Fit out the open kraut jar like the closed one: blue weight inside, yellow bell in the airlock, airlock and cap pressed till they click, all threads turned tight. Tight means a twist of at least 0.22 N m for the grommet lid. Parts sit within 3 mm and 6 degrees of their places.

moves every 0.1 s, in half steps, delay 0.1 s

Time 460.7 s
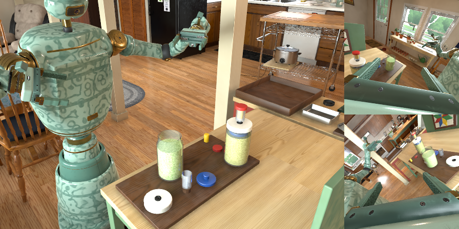C528 R412590462583535543528539412110e311618441 L513577543466520408406496534110e488608634

hold
B502502499
B506507496
L501500502 B512515493
R504500502 B517522489
B522528486
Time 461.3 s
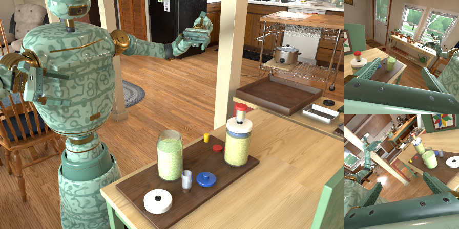C528 R415590462584535541527539412110e313618442 L517577543465520408406496535110e493608634

B526532484
B529534483
L501500499 B530535482
B529535482
B527533483
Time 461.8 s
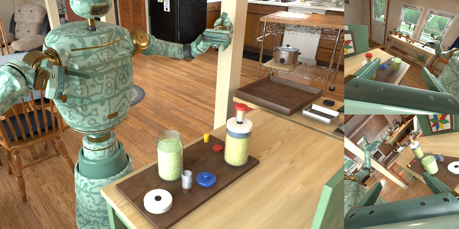C528 R431590465586535536521539411110e328618450 L538577538459520411409496541110e518608631

B524529485
B519524488
B514517492
B508510495
hold
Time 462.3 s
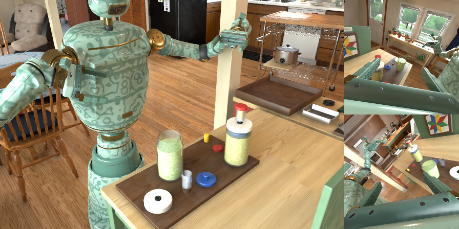C528 R443590466588536532517539410110e340618457 L554577535455520413411496545110e539608628

hold
hold
hold
hold
R513502498 L496506493500502500500
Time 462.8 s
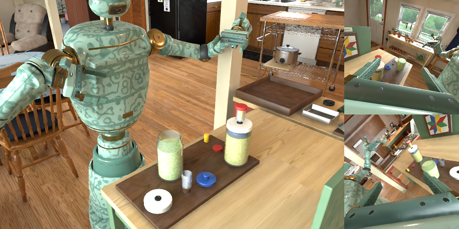C528 R443590466588535532517539410110e341618457 L554577535455520413411496545110e540608628

R527506495500502503500 L491516483
R549512492502502507500 L488532469500506497500
R568516487503504508496 L483544459500508497500
R573518484503504508500e531434450 L480546454500510497500
R569518483502506507500e557480455 L479546455500508500500
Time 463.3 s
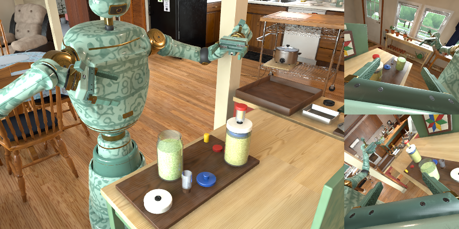C528 R455593464586539531514541410106e343607450 L551585527451520415413497549110e541611624

R567516484502506507500e575516458 L480544457500508500500
R577518482503506508500e595530461 L480552451500508497500
R594522479502506510500e612532463 L476560441498512496500
R606526479500508511495 L473566436499512499500
R610526477502508513500 L474562440499512499500
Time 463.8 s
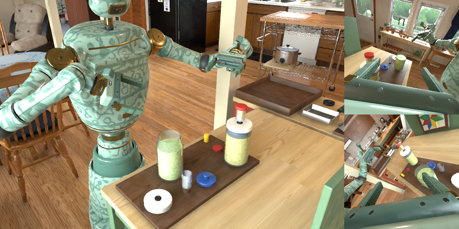C528 R476598459584546528506544410106e364609439 L545599514444521420418499557110e541618614

R610524477502508513500 L480550454499508499500
R608526479502508513500 L485532469499506499500
R610526480500510511496 L493518485
R610526477500510511500 L497506494
R610528477502512513497
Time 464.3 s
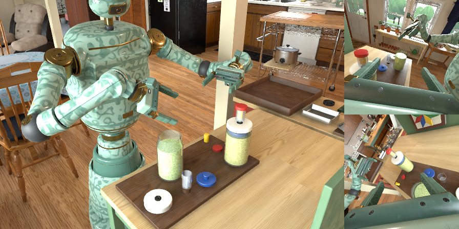C528 R505606453580555523495545411097e394610436 L541609504439521423421500562110e540623605

R607532477503514517500
R601542478503522525490
R594556476504534537500
R573568478503548547488
R542572482500558552500
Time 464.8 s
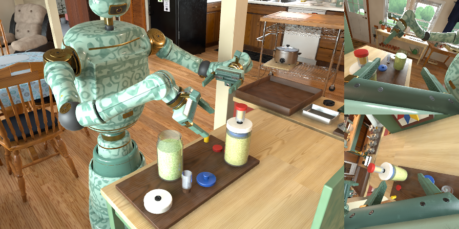C528 R531617447568572511467544417072e422604441 L541609504440521423421500562110e540624605

R515570487494566552488
R498570490489570550500e576444550
R490566493484570543489e574440556
R487558490478568535500e573454569
R487542490478554526497e563474571
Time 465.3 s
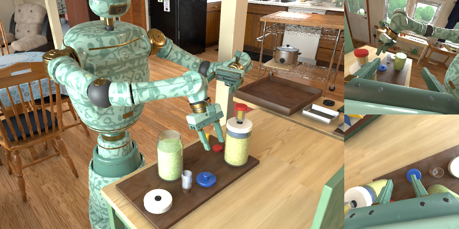C528 R533636443528593475413514452049e443590454 L541609504440521423421500562110e540624605

R490526496483536517500e545488557
R493512499490520507500e526496533
R497504500e510498512
R499500501499502501500e503500506
Re503502503
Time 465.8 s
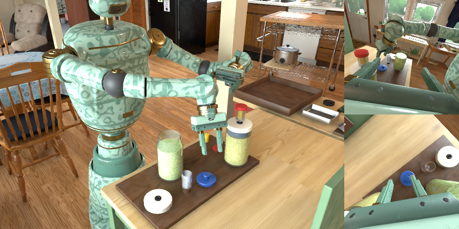C528 R531640442511591461403500474046e453586465 L541609504440521423421500562110e540623605

hold
hold
R497498500
hold
R497500500 L499498501
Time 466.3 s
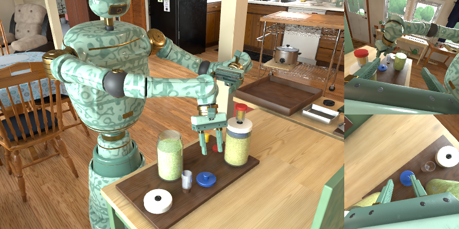C528 R531640442510591461403500474046e453586466 L541609504440521423421500562110e540624605

hold
hold
hold
hold
R497512500500506500500
R493526499500510500500
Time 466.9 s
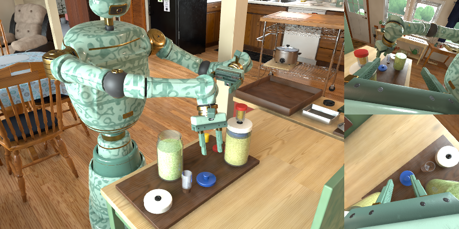C528 R531641442510591461403500474046e453587465 L541608504440521423421500562110e540624605

R489550500500518500500
R486564500500524500500
R489558500500520500500e510526521
R493538499500514500500e508514518
R496516502e502506510
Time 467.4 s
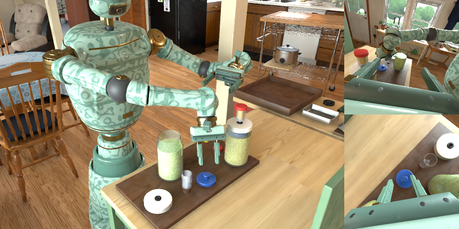C528 R529653442504591460401500489046e455593469 L541608504440521423421500562110e540624605

hold
hold
hold
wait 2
R500498500
hold
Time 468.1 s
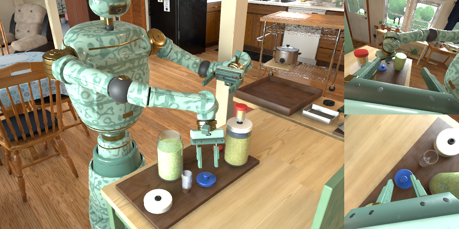C528 R528655442503591460400500492046e455594470 L541608504440521423421500562110e540624605

hold
hold
R499506501
R497514500
R494526500
R493536499
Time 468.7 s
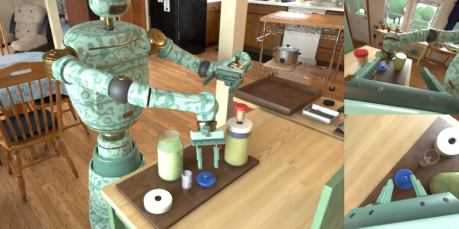C528 R528657442503591460400500492046e456595471 L541608504440521423421500562110e540624605

R494540500
R497538500
R500526500
R499514501
hold
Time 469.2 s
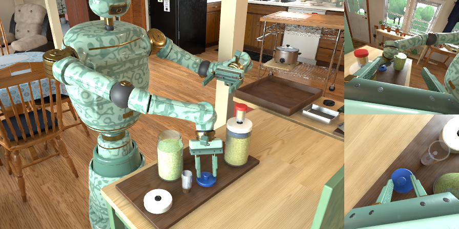C528 R527666441503591460400499492046e456600473 L541608504440521423421500562110e540624605

R500500500
hold
R500500500500500500460
R499500501500500500460
R497500500500500500462
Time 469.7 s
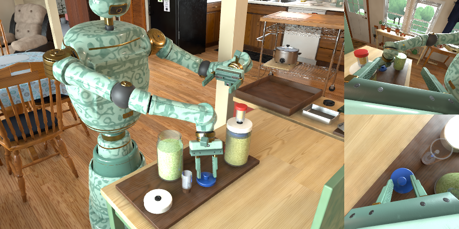C528 R528667441503591459400500492038e456601474 L541608504440521423421500562110e540624605

hold
R499492499
R499480499
R500456500500498500500
R500430503501490499500
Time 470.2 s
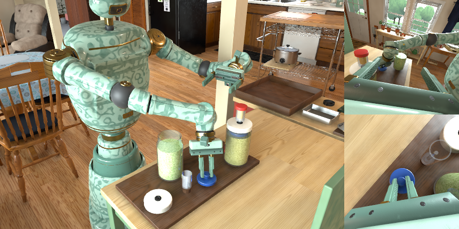C528 R528666441503591460400500492021e456600473 L541608504440521423421500562110e540624605

R499406501503486500500
R500392500504482501500
R500386500503480503500
R499384501503478503500
R489390506503476500500
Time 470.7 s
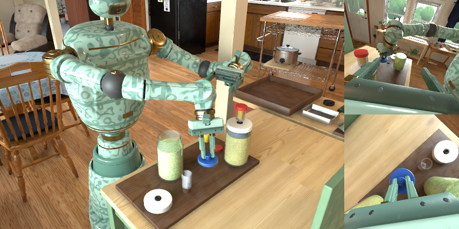C528 R528642442508592462402500479021e451585463 L541608504440521423421500562110e540624605

R473398511503472500500
R454416517503468500500
R436440524503466500500
R422466530503464500500
R412486535501464501500
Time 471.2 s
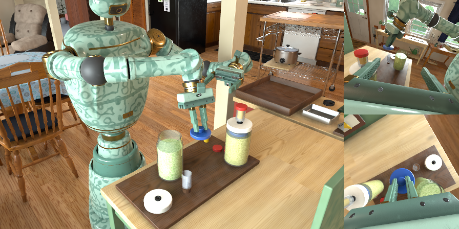C528 R519619445517593467411500454021e439570451 L541608504440520423421500562110e540624605

R408496536501464501500
R405500536501464499500
R403502538500464497500
R403502538499464499500
R410500536499464499500
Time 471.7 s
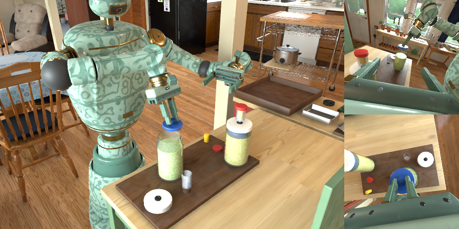C528 R496617454528592474431501428021e415568437 L541608504440521423421500562110e540624605

R416500533499468499500
R433500527499474499500
R452500518499482499500
R475500512499490499500
hold
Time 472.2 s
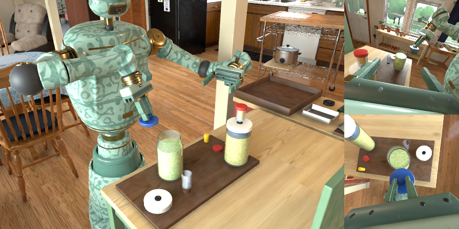C528 R477617462535591480451500413021e397570433 L541608504440521423421500562110e540624605

hold
hold
R508500494
R522500488
R543502478
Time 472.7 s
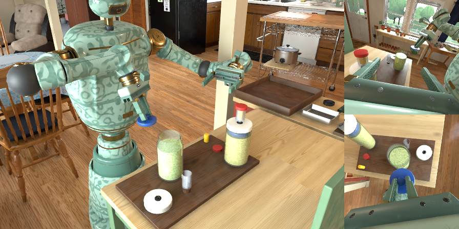C528 R477618462536591481453500412021e397570433 L541608504440521423421500562110e540624605

R561502467
R571506460
R570510461
R554526472
R532542484
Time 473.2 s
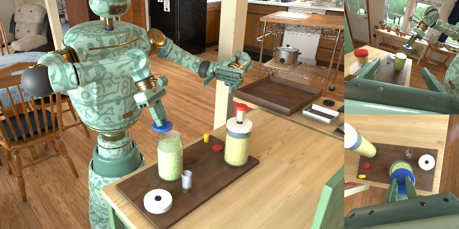C528 R492619453535592481453500412021e406572434 L541608504440521423421500562110e540624605

R514552494
R503552500
R499544501
R499534501
R499522501
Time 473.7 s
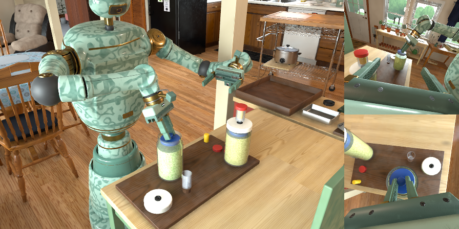C528 R496631451536591480452500412021e410579434 L541608504440521423421500562110e540624605

R499510501
hold
R499498501500500500512
hold
hold
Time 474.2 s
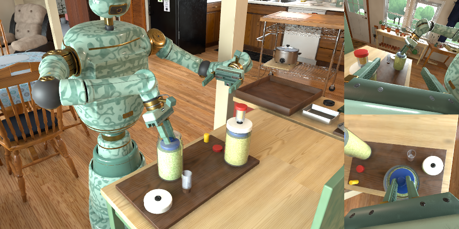C528 R496635451536591480453500412034e410581434 L541608504440521423421500562110e540624605

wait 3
R500488500
R499472499500500500503
R498446493500496503500
R494430480497486506516
R486444448492464517500
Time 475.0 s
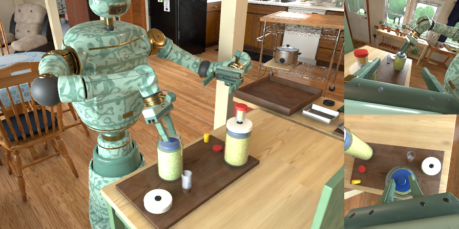C528 R496629451535592481453500412036e410577434 L541608504440521423421500562110e540624605

R475470416489442529517
R472492399491428533500
R472506396494422533518
R472528402495420531500
R475550413498422528510
